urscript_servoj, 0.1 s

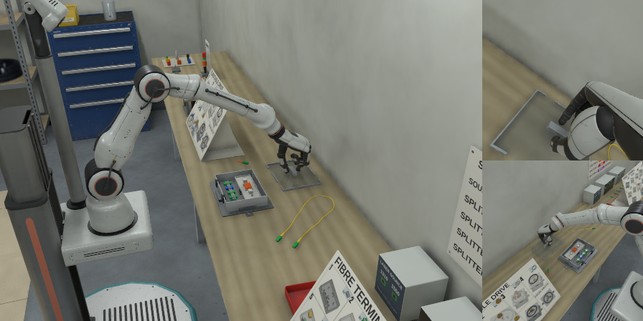R joints -5 27 93 -6 26 -2, 760 90 33, -1 6 -100, 100 2 -1, 13, tips 21 42 177, 21 91 178, 9 62 106, -14 57 94, -30 55 85. Torso joints 405. Base. Camera 189 -1406 952, 21 85 -48, 97 -25 -4
servoj([-0.0902, 0.4777, 1.6304, -0.1034, 0.4536, -0.0375])
rq_move(230)
set_thumb([0.021, 0.042, 0.177])
set_index([0.021, 0.091, 0.178])
set_middle([0.009, 0.062, 0.106])
set_ring([-0.014, 0.057, 0.094])
set_little([-0.030, 0.055, 0.085])
set_torso([0.405])
set_base([0.000, 0.000, 0.0000])

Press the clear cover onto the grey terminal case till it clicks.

servoj([-0.0903, 0.4783, 1.6301, -0.1038, 0.4548, -0.0377])
rq_move(243)
set_thumb([0.021, 0.046, 0.177])
set_index([0.022, 0.084, 0.178])
set_middle([0.009, 0.061, 0.105])
set_little([-0.030, 0.056, 0.085])
set_base([0.000, 0.000, -0.0002])
